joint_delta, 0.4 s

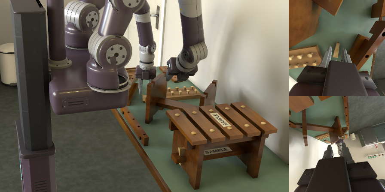R joints -3 15 37 115 86 47 22, 356 -10 296, 6 73 -68, -99 14 7, 32. L joints 31 54 41 68 1 18 -145, 404 392 56, 0 -1 -100, -92 40 0, 34. Torso joints 838. Base. Camera -237 -1241 842, 33 85 -42, 94 -34 5

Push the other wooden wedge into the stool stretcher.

L502535496476486491516500 B500500500
